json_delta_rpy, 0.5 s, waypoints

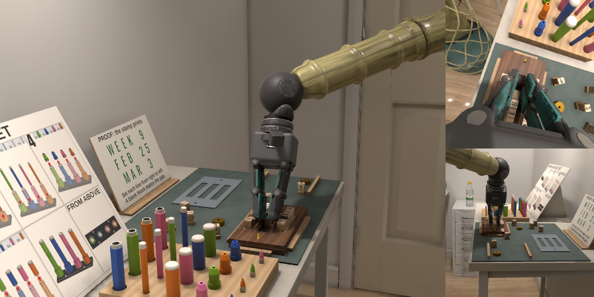R 588 143 836, -30 35 -89, 77 64 -1, 17. Camera -220 688 1236, 84 -47 -27, -49 -87 -3

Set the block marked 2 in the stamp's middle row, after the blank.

{"arm": {"position": {"x": 8.1, "y": 7.2, "z": 38.3}, "rotation": {"roll": -0.4, "pitch": -0.1, "yaw": -8.4}, "grip": 0.21}}
